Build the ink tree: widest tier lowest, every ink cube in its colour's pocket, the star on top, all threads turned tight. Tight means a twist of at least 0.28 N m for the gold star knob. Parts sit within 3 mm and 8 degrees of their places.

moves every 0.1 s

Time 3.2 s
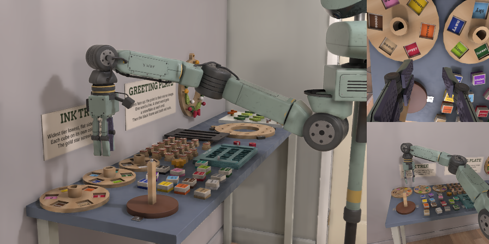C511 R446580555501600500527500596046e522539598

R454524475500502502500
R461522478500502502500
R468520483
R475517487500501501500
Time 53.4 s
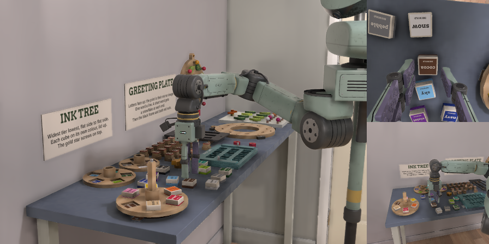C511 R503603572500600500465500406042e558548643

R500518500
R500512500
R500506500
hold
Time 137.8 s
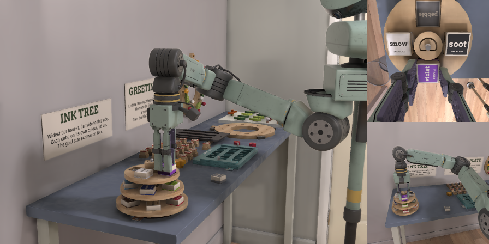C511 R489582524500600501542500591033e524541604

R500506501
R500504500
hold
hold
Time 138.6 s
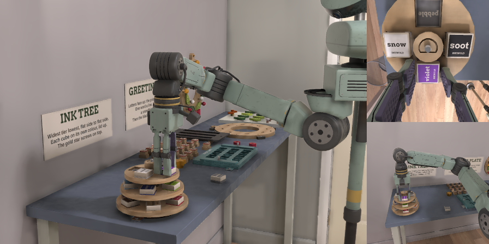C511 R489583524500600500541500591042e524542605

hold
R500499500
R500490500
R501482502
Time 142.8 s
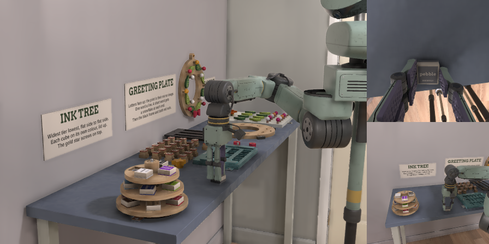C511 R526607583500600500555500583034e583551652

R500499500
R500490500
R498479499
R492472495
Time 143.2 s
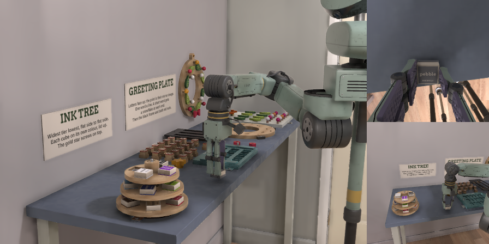C511 R525601582500600500555500583033e583549652

R483469489500499500500
R473470481500498500500
R466472475500497500500
R462475472500497500500
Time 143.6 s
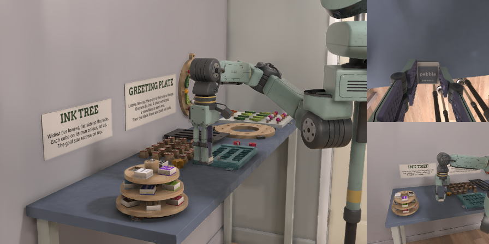C511 R513589574501600500552500585033e570542646

R460477471500497501500
R460479471500497501500
R459480470500497501500
R460483470500497501500
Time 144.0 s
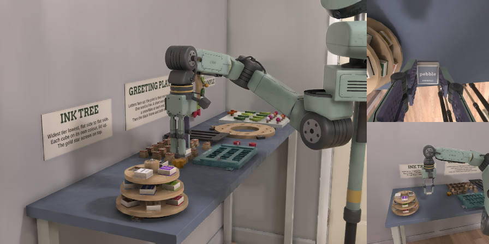C511 R496580561501600500549500587033e552536634

R459483468500497501500e465488465
R460485468500497501500e468490464
R460486466500497501500
R461490465500497501500
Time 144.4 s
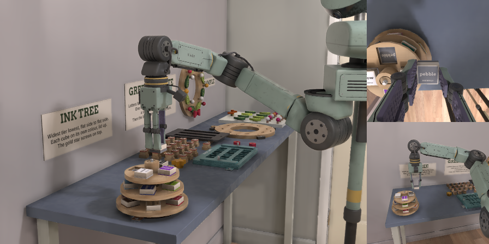C511 R480573548501600500545500589033e537532618

R463493464500497501500
R472500466500497501500
R481507468
R491513480
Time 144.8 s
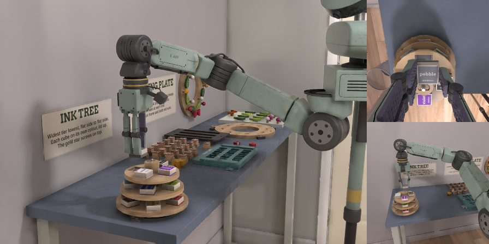C511 R469574534501600500542500591033e527532602

R498513492
R501509500
hold
hold
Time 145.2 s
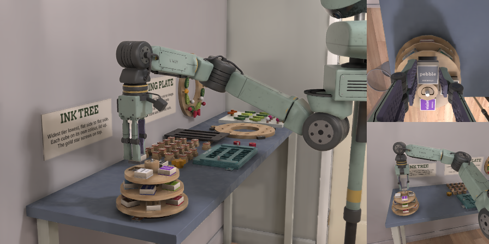C511 R470577533500600500542500591033e526534602

R500500500500499500500
hold
hold
R500506500
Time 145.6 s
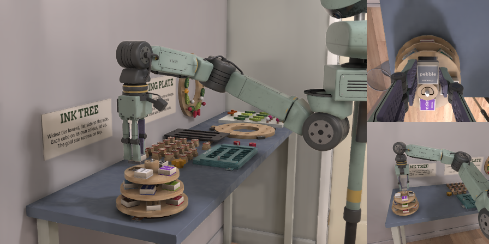C511 R470577533500600500541500591033e526534602

R499512500
R499513500
R500510500
R501507500
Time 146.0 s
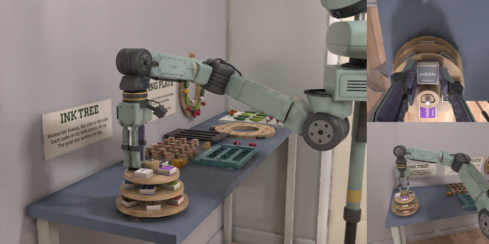C511 R469582533500600500541500591033e525536602

R500507500
hold
hold
hold
R500501500500500500510
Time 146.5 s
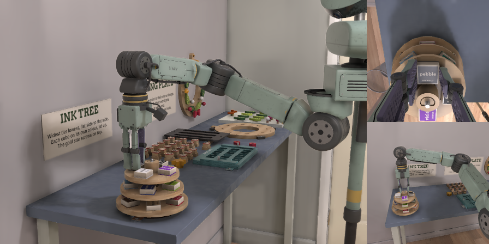C511 R469583533500600500541500591033e525537603

R500501500500500500508
hold
hold
R500494500
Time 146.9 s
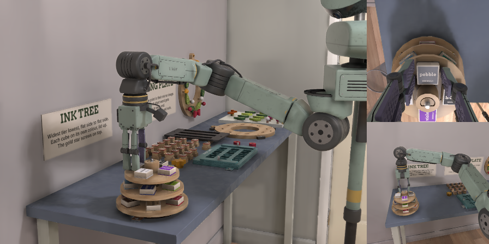C511 R469583533500600500541500591042e525537603

R500484501
R503480511500501500500
R509484528500503500500
R513493543500505500500
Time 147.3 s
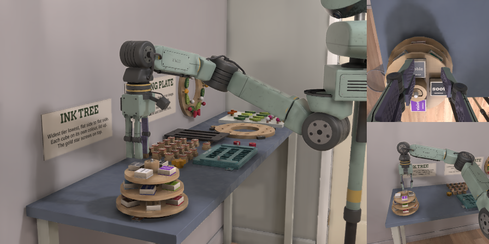C511 R472577540500600500544500590042e528534606

R514499551500506500500
R516504554500507500500
R516507555500507500500e533502540
R516509555500507499500e534503537
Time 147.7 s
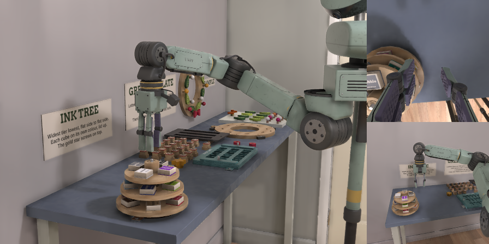C511 R478578563499600500552501585042e540534623

R516510555500507499500
R516511554500507499500
R516512554500507500500
R516512554501506500500
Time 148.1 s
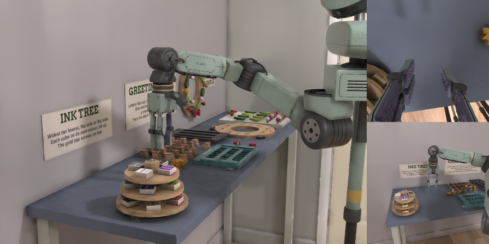C511 R485583586499600499561501579042e555538637

R516513554501506499500
R516514554501507499500
R515516554500507499500
R514516550500507500500
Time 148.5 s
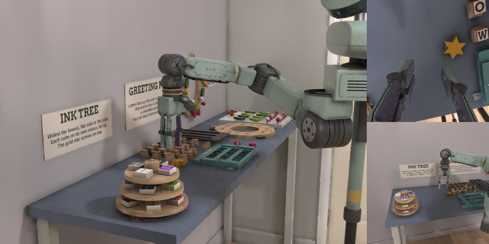C511 R492589608500600499568501573042e570543646

R513516545500506500500
R510515534501504500500
R506514519
R502511508
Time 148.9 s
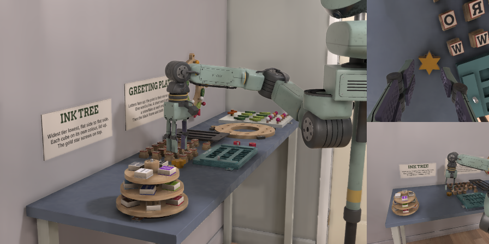C511 R495595620500600500571500570042e579547651

hold
hold
R500500500
hold
R501504500500500500508
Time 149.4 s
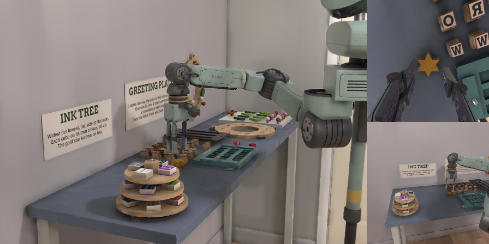C511 R495596620500600500571500570042e579548651

R501511499
R501517499
R500521500
R500519500
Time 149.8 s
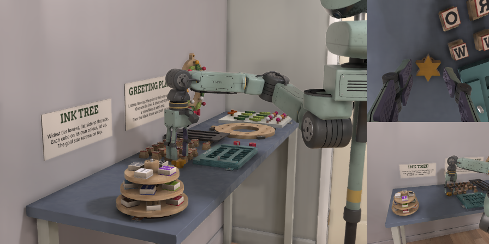C511 R495602620500600500571500570050e580551652

R500514500
R500509500
hold
hold
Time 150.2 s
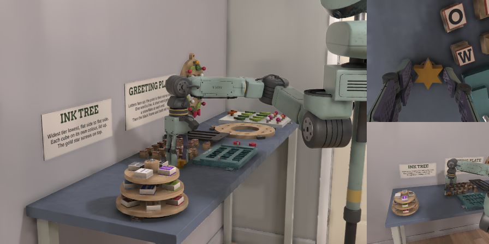C511 R496607620500600500571500570050e580553652

hold
R500500500500500500468
hold
hold
hold
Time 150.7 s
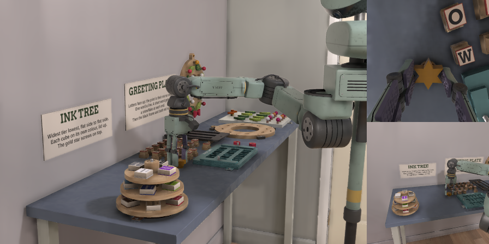C511 R496607620500600500571500570041e580553652

hold
hold
hold
hold
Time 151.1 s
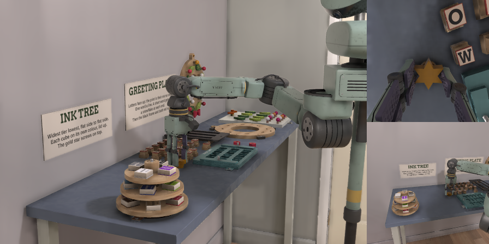C511 R496607620500600500571500570040e580553652

R500494500
R500483500
R499474494500497500500
R498471483500493500500
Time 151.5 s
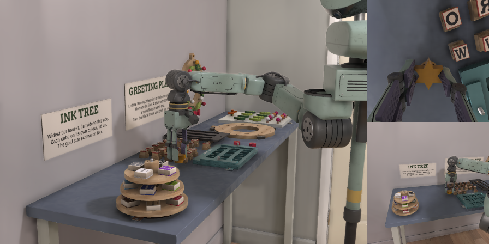C511 R495600619499600500570500571039e580550652

R495473472500488500500
R494475463500484499500
R493478458500481499500
R492480455500480500500e474486486
